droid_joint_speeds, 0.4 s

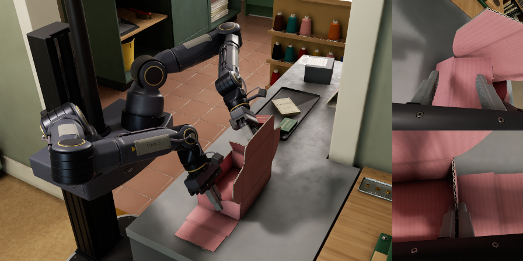R joints 30 63 63 111 -108 68 80, 526 -105 32, 50 1 -87, 2 -100 0, 2. L joints 56 63 76 122 -121 39 99, 530 122 98, 69 -43 -59, 2 -79 61, 55. Torso joints 517. Base. Camera 1002 -901 888, -47 69 -55, 84 54 -4

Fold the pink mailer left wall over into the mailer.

[0.00, 0.00, 0.00, 0.00, 0.00, 0.00, 0.00, 1.00, -0.77, -0.08, -0.40, -0.09, -0.08, 0.79, 0.03, 0.60, 0.000, 0.000, 0.000, 0.000]
